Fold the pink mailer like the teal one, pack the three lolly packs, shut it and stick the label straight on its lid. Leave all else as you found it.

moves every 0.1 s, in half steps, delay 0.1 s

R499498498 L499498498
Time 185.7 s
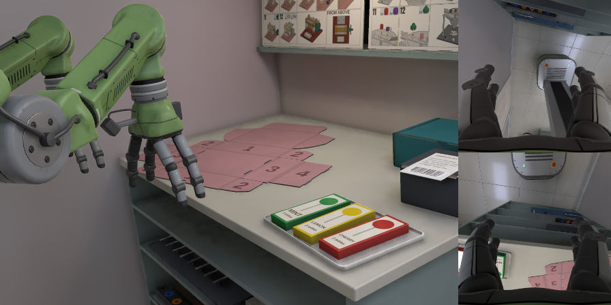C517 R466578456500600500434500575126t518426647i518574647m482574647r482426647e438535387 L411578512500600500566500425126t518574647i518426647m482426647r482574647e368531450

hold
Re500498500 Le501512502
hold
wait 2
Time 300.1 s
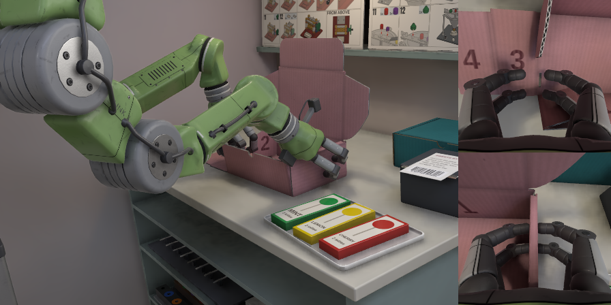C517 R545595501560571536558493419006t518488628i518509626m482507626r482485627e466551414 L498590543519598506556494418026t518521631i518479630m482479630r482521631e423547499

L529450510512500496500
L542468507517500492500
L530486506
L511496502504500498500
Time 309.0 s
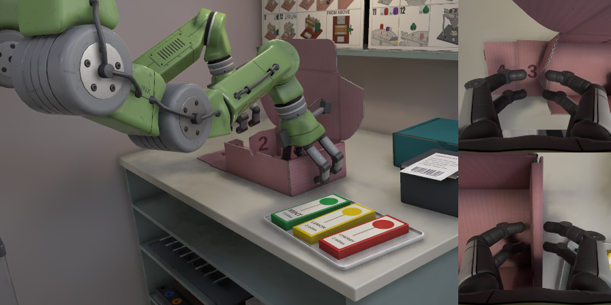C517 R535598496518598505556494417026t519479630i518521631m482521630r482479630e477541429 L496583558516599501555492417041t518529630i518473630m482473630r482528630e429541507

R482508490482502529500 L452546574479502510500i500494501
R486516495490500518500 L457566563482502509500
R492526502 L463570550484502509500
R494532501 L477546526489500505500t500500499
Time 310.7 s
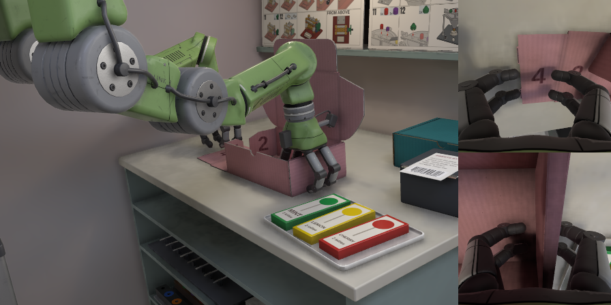C517 R532602496506600500556497417025t518480630i518521631m482521631r482482628e482539435 L487597571509599487555484418046t518531631i518469631m482469630r482531630e433539520

Rr500487510 L503510499502500501500
L502528501
Rr500486510 L504532498
Rt501494504 L508516491
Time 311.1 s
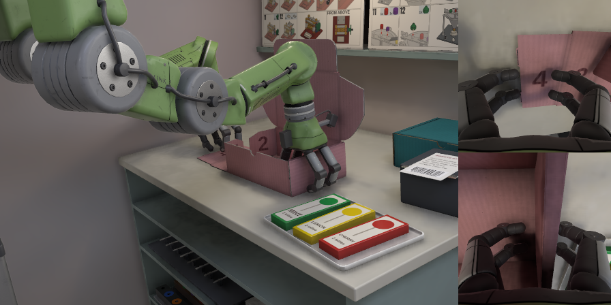C517 R532602496506600500556497417025t518480631i518521631m482521631r482481629e482539435 L487602570509599487555484418046t518531631i518469631m482469630r482531630e433541520

Rr500485511 L511504488
Rr500484511 L511502484
L511498484m500502500
Rr500483511 L509496487i500504499
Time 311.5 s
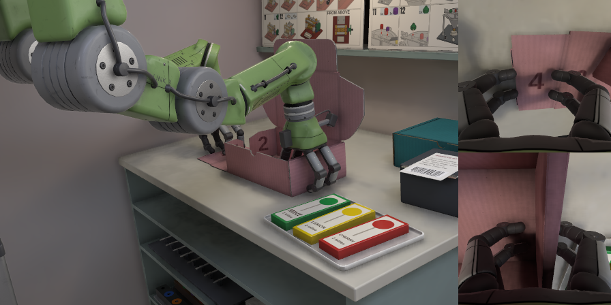C517 R532602496507600500556496417026t519479631i518521631m482521631r482482629e482539435 L488601569509599488555485418052t518531631i518463632m482463632r482531630e433541518

Rt500494503r500482510 L510492490i500506498m500506499
L510484490i500508498m500508498
Rr500481510 L511478488i500510497m500510498
Rr500480510 L511474484i500511497m500511498
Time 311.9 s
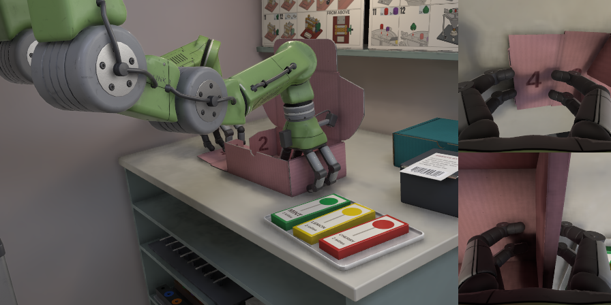C517 R532602496507600500556496417026t519479631i518521631m482521631r482482629e482539435 L489598568509599488555485418053t518531631i518463632m482463632r482531630e433540518

L514472480i500512497m500512497
Rt499494503r500479510 L518470474i500513496m500514497
L523472467497500501500i500514496m500515497
Rr500478510 L527474460i500515496m500515497
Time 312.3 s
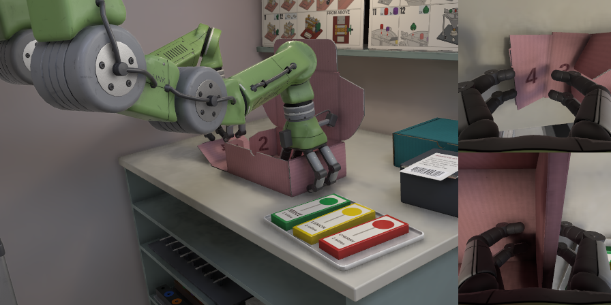C517 R532602496507600500556496417028t518477631i518521631m482521631r482482629e482539435 L491589565508599489555487418050t518531631i518466630m482466630r482531630e434538517

Rt500496503 L516482477i500514497m500515497
L493494510i500511498m500512499
Rt500498503r500478510 L477512537i500506500
L473532547i500497502m500497502
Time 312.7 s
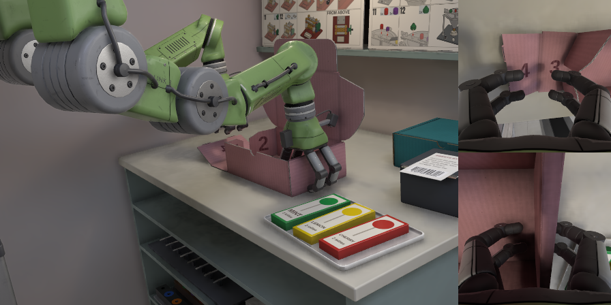C517 R533602496506600500556497417029t518476631i518521631m482521631r482480629e482539435 L489588568508599488555485418037t518532631i518478628m482479628r482531630e434536518

Rt500500503 L478554536i500492503m500492503
L491564516i500491502m500491502
Rt501500502r500478509 L501552503i500494501m500494501
Rt501500502 L504524498
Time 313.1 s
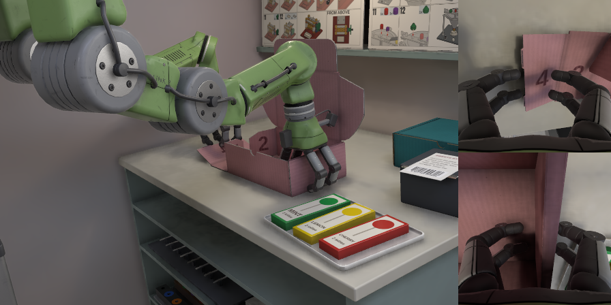C517 R532602496507600500556496418028t518477631i518521631m482521631r482481629e482539435 L487599571508599487555484418046t518531631i518470630m482470630r482531630e433540520

Rt500501502r500477509
Rt500501502
Rr500477509 L502502501
Rt500501502 L510504490
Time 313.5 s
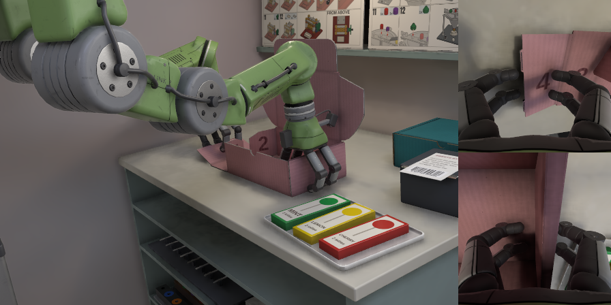C517 R532602496507600500557496418027t519478631i518521631m482521631r482481629e482539435 L487600571509599488555485418047t518532631i518469630m482469630r482531630e433540520

Rr500476510 L524508468
Rt500501502 L532502454503500499500
Rr500475510 L534484451509498497500
L531474455518498495500
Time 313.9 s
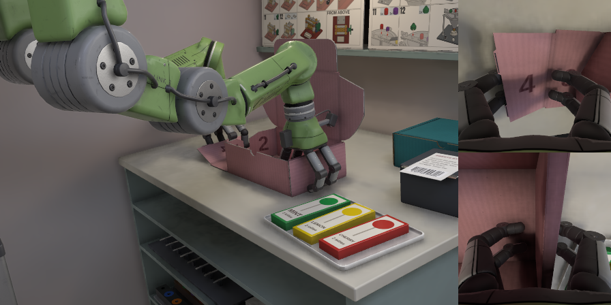C517 R532602496507600500557497418026t518479631i518521631m482521631r482480629e482539435 L492599563510599491556487418048t518532631i518468630m482469630r482531630e432542514

Rr500477509 L524472461524500497500
Rt500500501 L520472463529500500500
L519472462531500504500t500499500i500504499m500503499r500497499
L520472460530500509500t500497500i500508498m500507498r500494498
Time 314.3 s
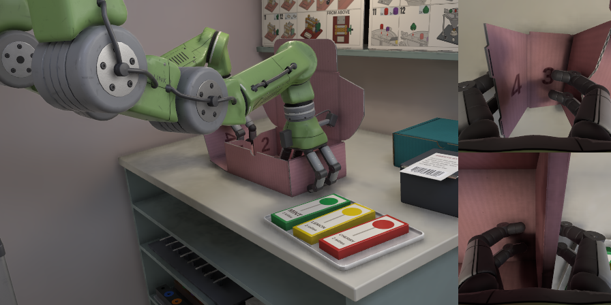C517 R532602496506600500557496418026t518479631i518521631m482521631r482480629e482539435 L497591555509598515555507417048t518531631i518467631m482468630r482530630e429544504

L521472459529500510500t500496499i500511497m500510497r500492498
L525470454523500506500i500508498m500508498r500496499
L530468453515502496500t500500501i500503499m500504499r500500501
L536470454505502486500t500503501i500495502m500499502r500507503
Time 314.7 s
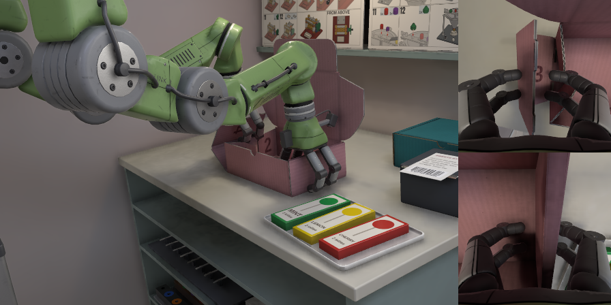C517 R532602496506600500557496418026t518479631i518521631m482521631r482479629e482539435 L502585547508595529555520419037t518528630i518475629m482470629r482524629e429544498

L541472455496502478500i500494502m500498502r500507503
L545476456491502474500r500505501
L547480457488502472500t500501500
L531476475487494474500m500502500
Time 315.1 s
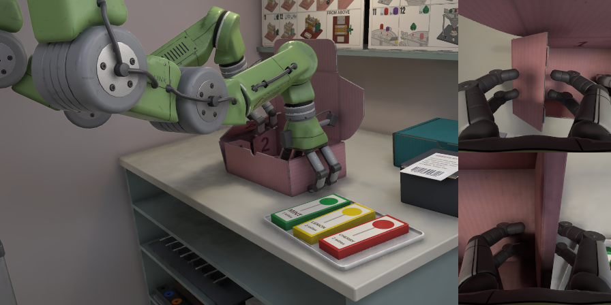C517 R533602496506600500556496417026t518479631i518521631m482521631r482479629e482539435 L511578537525593525556507417046t518531631i518469631m482467631r482531631e428545496

Rr500479510 L507464507488482479500m500503500
L486458531488476482500
L479460541488474482500
L474472545487472484500
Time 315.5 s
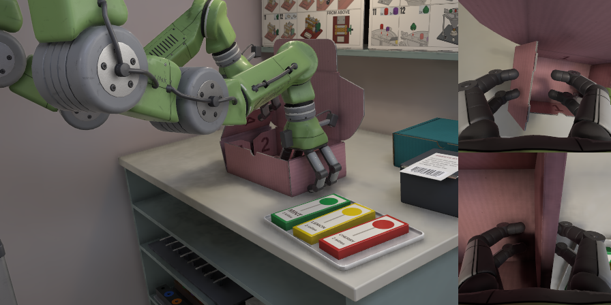C517 R533602496506600500556497418026t518479631i518521631m482521631r482479629e482539435 L510569541536591522568490428046t518531631i518469631m482469631r482531631e425545497

Rt500499501 L472484548487470487500m500502499
Rr500480510 L469492552489468488500
L468498553489470488500m500500499
L467500555489470488500m500499500
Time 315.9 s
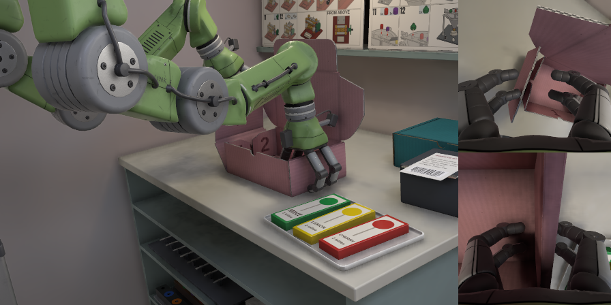C517 R533602496506600500556497417026t518479631i518521631m482521631r482479629e482539435 L503567552541589522581476446046t518531631i518469631m482470630r482531631e422547499

Rr500481510 L465502554489470488500
L467504552489470488500
L468506551489470488500
L470510547489470488500
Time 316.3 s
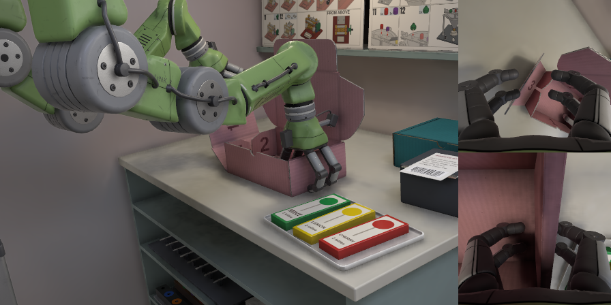C517 R533602496506600500556497417026t518479631i518521631m482521631r482479629e482539435 L495567563544587524588464468046t518531631i518469631m482469631r482531631e419548500

Rt500499501 L472514544488470489500
Rr500482510 L472516544488470489500
L472516544486470488500
L477514533488476492500
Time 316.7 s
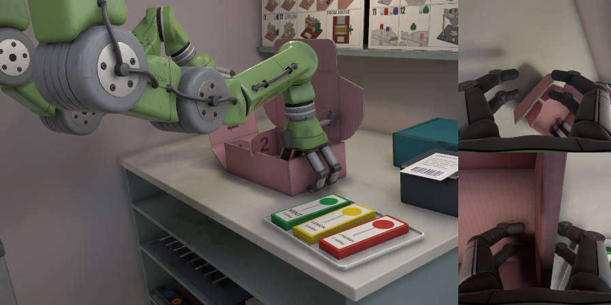C517 R533602496506600500556497417026t518479631i518521631m482521631r482479629e482539435 L488570574547585525588453496046t518531631i518469631m482469631r482531631e417550502

hold
Rr500482510 L499502504
hold
Rr500483510
hold
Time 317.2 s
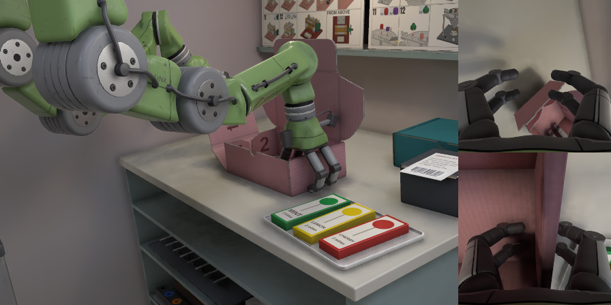C517 R532602496506600500556497417026t518479631i518521631m482521631r482479629e483539435 L487571575546585526588453498046t518531631i518469631m482469631r482531631e417550502

hold
L503502502
hold
Rt500498501
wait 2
Rr500484511 L507522493493486495500
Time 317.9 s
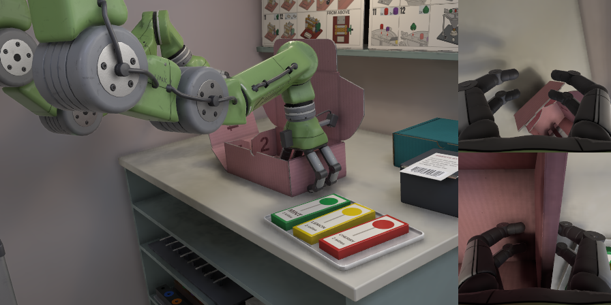C517 R532602496506600500556497417026t518479631i518521631m482521631r482479629e483539435 L487571575546585526588452499046t518531631i518469631m482469631r482531631e417550503

L512542486487472491500
L514548483485466487500
L514548483486468488500
L514556480485470490500
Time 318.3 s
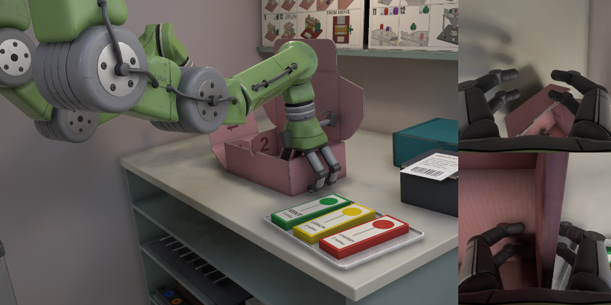C517 R532602496506600500556497417026t518479630i518521631m482521631r482480629e483539435 L489582571547584528580447526046t518531631i518469631m482469631r482531631e415553498

L516562477487474491500
Rr500484510 L524552465490480493500
L533532452493488495500
L539502444495498497500
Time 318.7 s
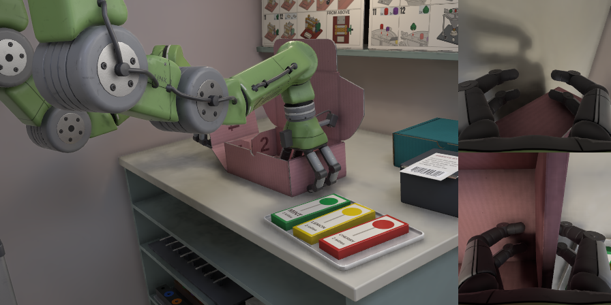C517 R532602496506600500556497417026t518479630i518521631m482521631r482480629e483539435 L495590563547583528573445540046t518531631i518469631m482469631r482532631e412556494

L542480442497506498500
L545476441502516501500
L545476446507524505500r500498500
L535484463513530506500
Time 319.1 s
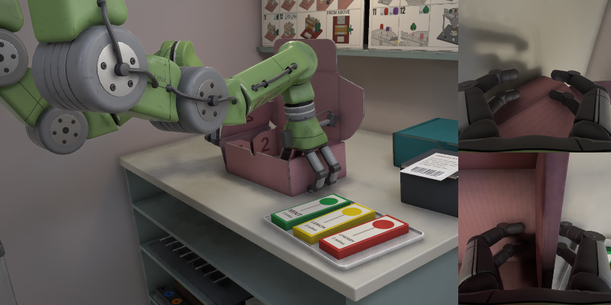C517 R532602496506600500556497417026t518479630i518521631m482521631r482480629e483539435 L503586552549583525577445531046t518531631i518469631m482469631r482531631e413555493

L522492481514534507500
L515500489516534509500
L514504490518534510500
L514504490518534510500r500500501
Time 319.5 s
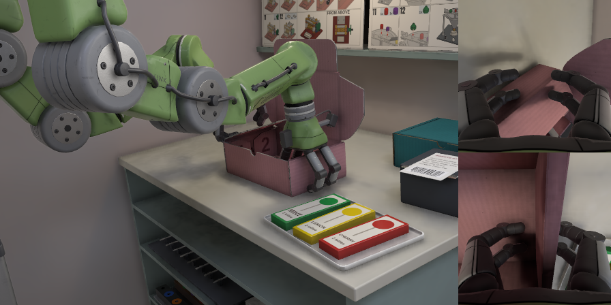C517 R532602496506600500556496417026t518479630i518521631m482521631r482480629e483539435 L506584549551583523585447504046t518531631i518469631m482469631r482531630e414554493

L513504492519532511500
L510506492519532511500
L510506492519532511500
L510506492519532511500r500500501
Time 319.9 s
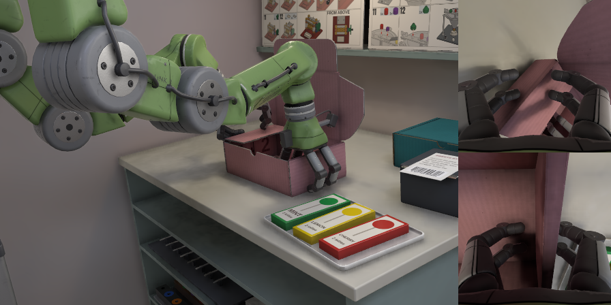C517 R532602496506600500556497417026t518479630i518521631m482521631r482480629e483539435 L509584547550584522586456473046t518531631i518469631m482469631r482531630e415554494

L510506492518532512500t500499500i500503500m500503500r500497501
L508508496517530514500t500493500i500505500m500501500r500492501
L506510499517528514500t500493500i500505500r500495500
L504508501517528514500i500505500r500500499
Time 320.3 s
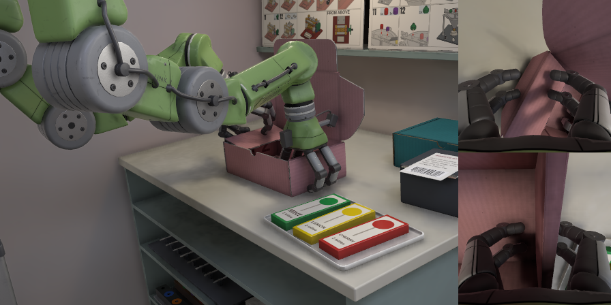C517 R532602496506600500556497417026t518479630i518521631m482521631r482480629e483539435 L510585545547585522581469450036t518525631i518473631m482469631r482527631e417553494

L503508502517528514500t500498500i500505500m500499500
L503508502517528514500t500498500i500505500r500502500
L503508499517528514500
L503508499517526514500t500498500
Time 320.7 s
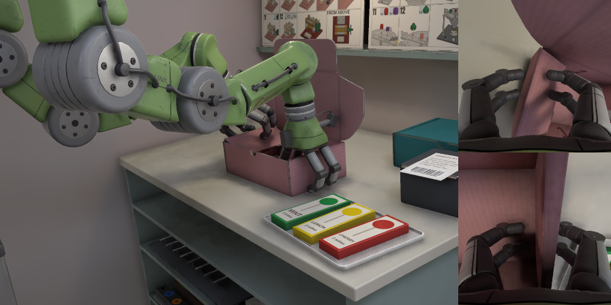C517 R532602496506600500556497417026t518479630i518521631m482521631r482480629e482539435 L510586545543587524570484431028t518523631i518479631m482469631r482530630e419553495

Rt499498502 L504508498517526514500
L504506501517528514500t500502499i500503499m500503499r500497500
L504510501515526513500t500500498i500506497m500506498r500494498
L506520502509516508500m500506498
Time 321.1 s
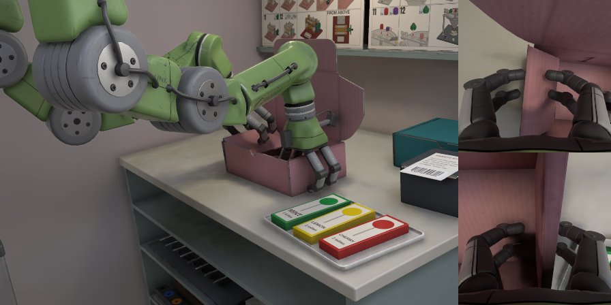C517 R532602496506600500556497417026t518479631i518521631m482521631r482480629e482539435 L510588545539588526557499418026t518523630i518481629m482472629r482529630e420552495

L508530506m500504499
Rt500499501 L510538507500500500500i500502501r500496499
L512538508501500498500t500498500i500503501m500503500r500496500
L510528510508500491500t500497500i500504500m500504500r500495500
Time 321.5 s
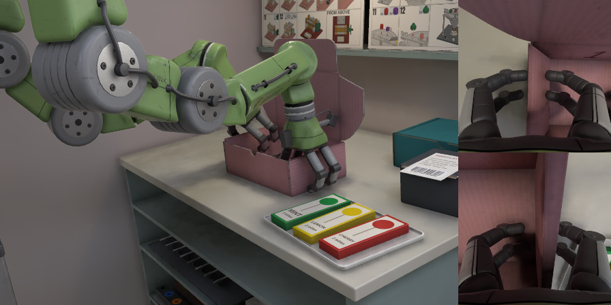C517 R532602496506600500556497417026t518479631i518521631m482521631r482480629e482539435 L512593546539588527556500417022t518522629i518484628m482475629r482526628e420553495

L509518511516500484500t500497499i500506499m500504499r500494499
L509514511518500481500t500497499m500504499r500493499
L511514512518500481500i500505500m500503499r500492499
L510512510512500486500t500498500i500506500m500503499r500491498
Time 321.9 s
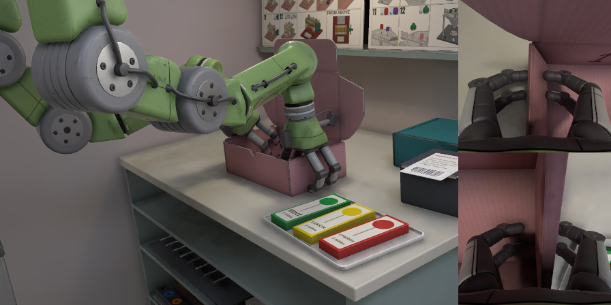C517 R532602496507600500556496417027t518479631i518521631m482521631r482479629e483539435 L513595548550578537556503417016t518518628i518486626m482480628r482525628e414556492

Rt501499501 Li500506500m500503499
Lt500498499i500506499m500503499r500490497
Lt500498499i500507498m500503499r500490497
Rr500485510 Lt500497499i500508498m500503499r500489497
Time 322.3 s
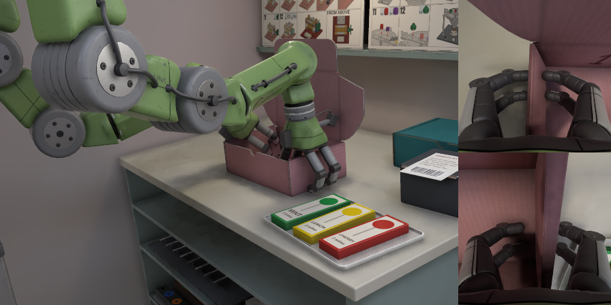C517 R532602496506600500556496417027t519479631i518521631m482521631r482479629e483539435 L513595548552576538556503417015t518517628i518486626m482484627r482524628e413556491

Lt500497498i500509497r500489496
Rt500500501 Lm500503499r500488496
Lt500496498i500510497
Li500511496m500503498r500487495
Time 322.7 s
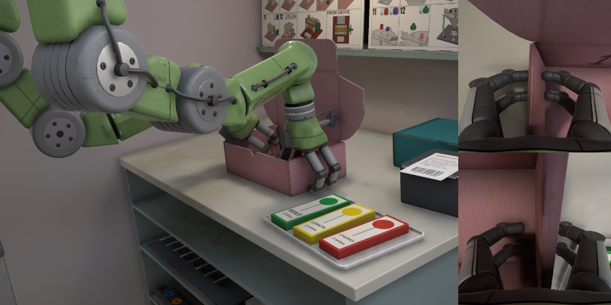C517 R532602496506600500556496417026t519479631i518521631m482521631r482480629e483539435 L513595548552576538556503417014t518516628i518487626m482486626r482523628e413556491

Lt500495498i500512496m500503498r500486495
Lt500495497m500503498r500486494
Lt500495497i500513495m500504498r500486494
Lt500495497i500514494m500504498r500486494
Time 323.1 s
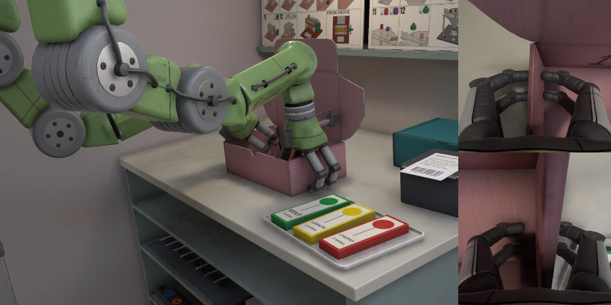C517 R532602496506600500556496417026t519479631i518521631m482521631r482480629e483539435 L513595549552576538556503417012t518515627i518487626m482487625r482520628e413556491

Lt500495497i500514494m500505498
Lt500494497i500515494r500486493
Li500515493m500505498
Li500515493m500505498r500486493
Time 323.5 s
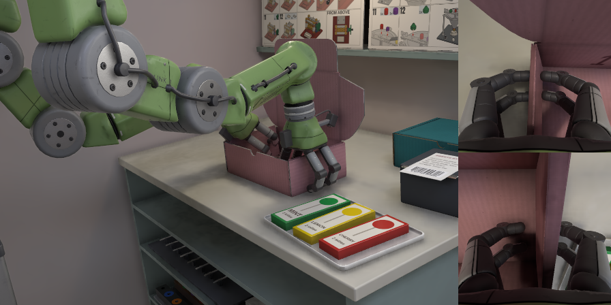C517 R532602496506600500556496417026t519479631i518521631m482521631r482480629e482539435 L513596549552576538556503417010t518514627i518488626m482488625r482518628e413556491

Lt500494496i500516492m500506497r500487492
Rt500499501 Lt500493496r500487492
Rt500499501 Li500516491m500506497r500487492
Rt500499501 Lt500493495i500517491m500507496r500487492
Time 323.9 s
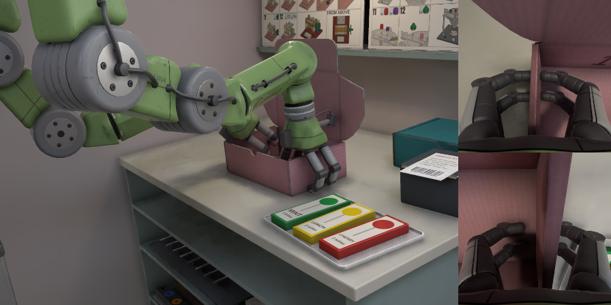C517 R532602496506600500556496417026t519480631i518521631m482521631r482480629e482539435 L513596549552576538556503417008t518513627i518489626m482489625r482516627e413556491

Rt500499501 Lt500493495i500517490r500487492
Rt499498501 Lt501492495i500518490m500508496r500487492
Rt499498501
Lt500492495i500518489m500509496r500487492
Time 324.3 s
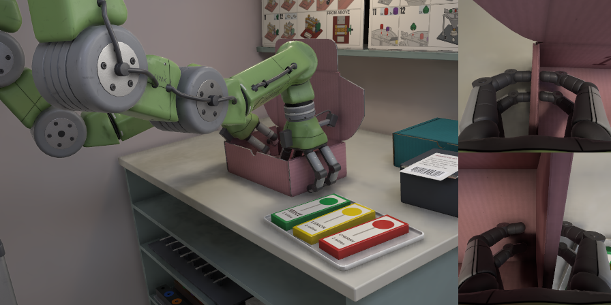C517 R532602496506600500556496417026t518479631i518521631m482521631r482480629e483539435 L513596549552576538556503417007t519513627i518490625m482490624r482514626e413556491

Rt500499501 Lt499492494i500519488m500509495
Rt500499501
L505502496
Rt500498500r500483510 Li500518489
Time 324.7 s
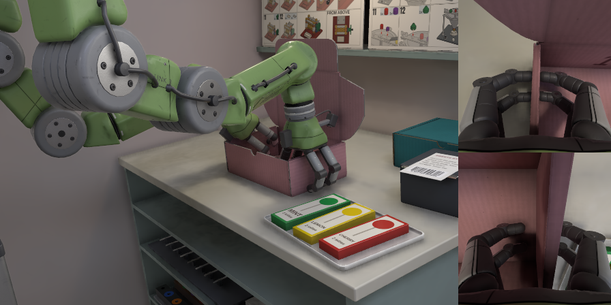C517 R532602496506600500556496417026t518479630i518521631m482521631r482480629e482539435 L514596550552576538556503417006t517513627i518491625m482490624r482513626e413556491

L506506495506502499500
L508512496513502495500
L506520495517504492500m500508496
Rt501500501 L503528495519504494500m500509495r500486492
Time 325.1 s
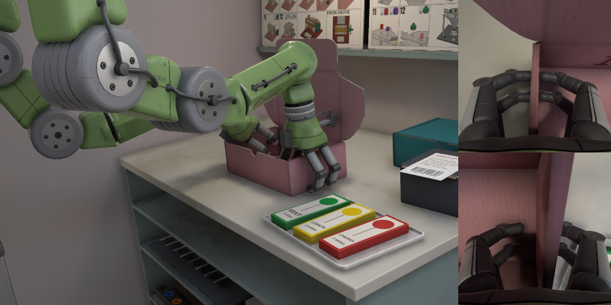C517 R532602496506600500556496417028t518478630i518521631m482521631r482480629e483539435 L514595550554572543555508417006t517512626i518490627m482491624r482513626e411557491

Ri500500499 L502538494519502494500r500486491
L499546494518500491500i500519487
Rt500501500 L498548496517500490500t501493495
hold
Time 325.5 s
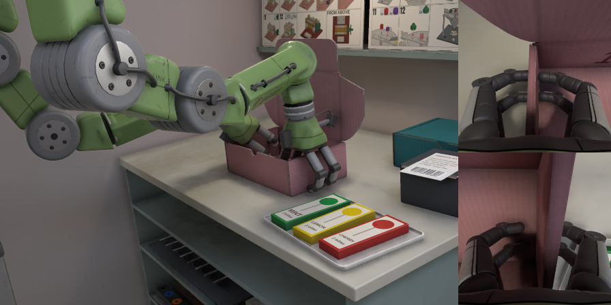C517 R532602496507600500556496417027t519478631i518522630m482521631r482480629e483539435 L514595550555569546553514416007t518511625i518488627m482491624r482514626e411557490

Li500521486
Ri500499500r500482510
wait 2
Rt500500501 Lt500496499i500515492m500506497r500490494
Lt500499500i500504499m500502500r500497499
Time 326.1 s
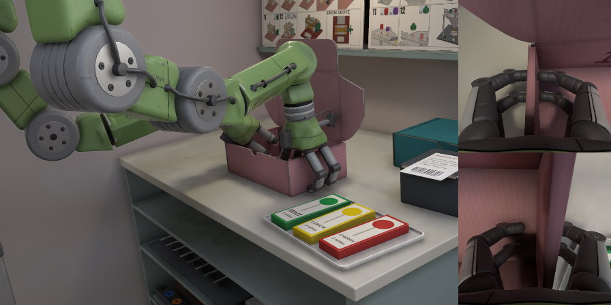C517 R532602496507600500556496417027t519479631i518521631m482521631r482480629e483539435 L515595550555569546553514416007t518510625i518488627m482491624r482514626e411557490

Lt500501500i500500501m500499500r500501500
Ri500499500 Lt500502500i500499500
L493548495t500503500i500498501m500498501r500503501
Lt500503500i500498501m500498501r500503500
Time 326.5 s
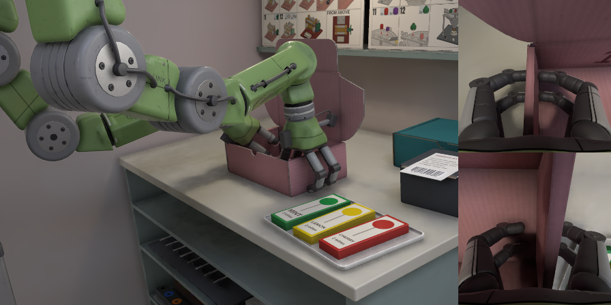C517 R532602496507600500556496417026t519479631i518521631m482521631r482480629e483539435 L515596549556569546552514416012t518513626i518485627m482488624r482515627e411557490

Lt500504500i500497501m500496501r500503500
Lr500501500
Rr500481510 Li500498501r500499500
Lm500501500r500499500
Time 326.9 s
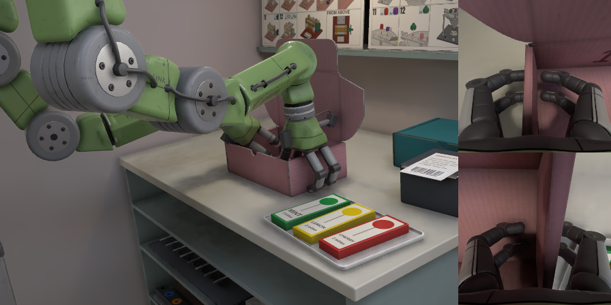C517 R532602496507600500556496417026t519479631i518521631m482521631r482480629e483539435 L515596549556570545552513415017t518516625i518483628m482485624r482517626e411557490

Lm500501500
Lt500502502i500499501m500499502r500501502
Lt500503503i500498502m500496504r500503503
Lt500503503m500496504
Rt499500500i500499499 Lt500503502i500498501m500496503r500503502
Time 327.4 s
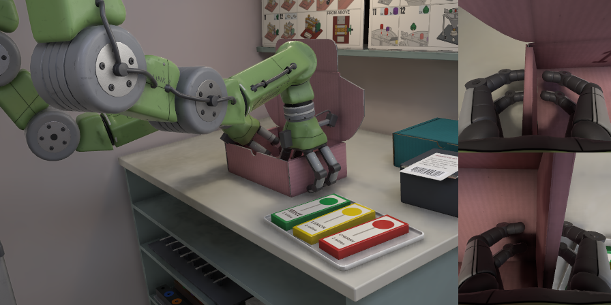C517 R532602496507600500556496417026t519479631i518521631m482521631r482480629e483539435 L515596549556570544552512415022t518519628i518481630m482483628r482518629e411557490

L492542502507492493500t500502502m500497502
L494530501499492497500
R500524493i500499500 L497516501491492499500i500499501m500498501r500501501
R501506488498502499500 L503498502489492498500
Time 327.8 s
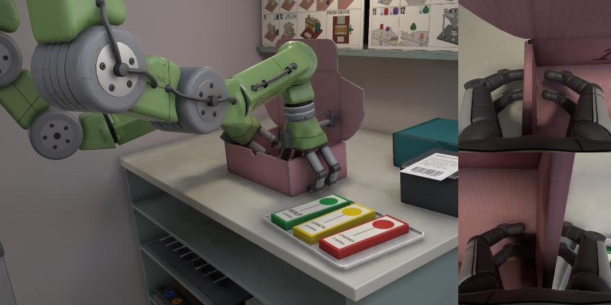C517 R532602496506600500556496417026t518479630i518521630m482521631r482479629e483539435 L514597548553575540552508415025t518521630i518480630m482480630r482520630e412557491

R502486487502504501500 L503484499488494499500m500499501
R501470488503502502500t501500500i500501500 L490472490487496505500
R500458490504502501500r500490503 L474470482485498511500
R498448492r500509496 L468468480485498514500
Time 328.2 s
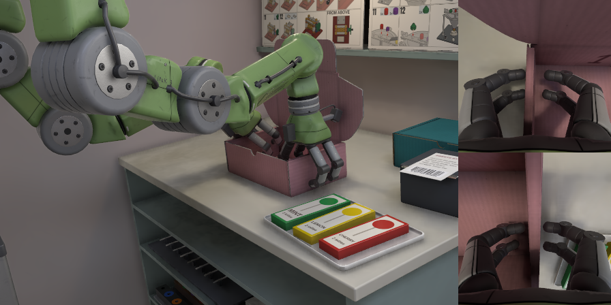C517 R533596494504600502554500416026t518479631i518521630m482521631r482463639e482537432 L513593547547582532554502416026t518521630i518479631m482479631r482521631e414555492

R498448492r500515493 L469468481486498517500
R501450496r500514493 L476470486485500519500
R501454498 L484472489486500520500
R501454498 L487470491486500520500
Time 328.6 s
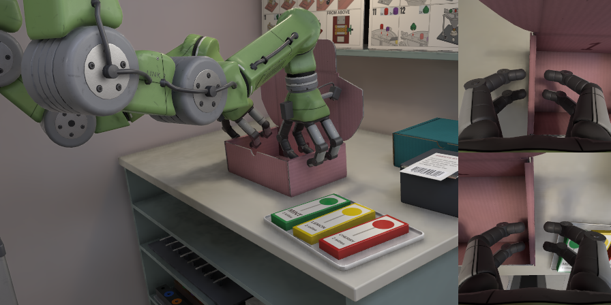C517 R533585493504600502554500416026t519479631i518521630m482521631r482478631e482533432 L507587543536590523554500416026t518521630i518479631m482479631r482521631e419551494

R499458494 L487468491485500521500
R501480484 L487466491485500521500
R504502476 L486472493487500523500
R506512473 L483490503487500523500
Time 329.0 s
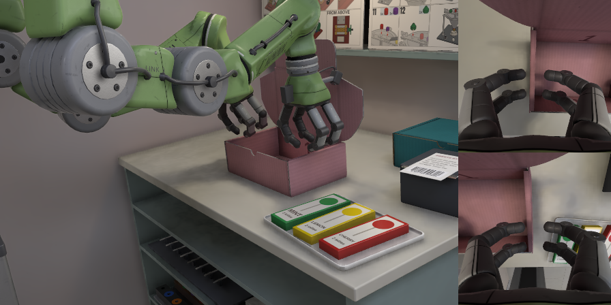C517 R534581490504600502554500416026t519479631i518521630m482521631r482479631e482532431 L503580541519597512554500416026t518521630i518479631m482479631r482521631e426545499

R509512477 L482502512486498520500
R505520486 L481510516485498521500
R501528496 L484512516488500518500
R498530499 L489520509493500510500
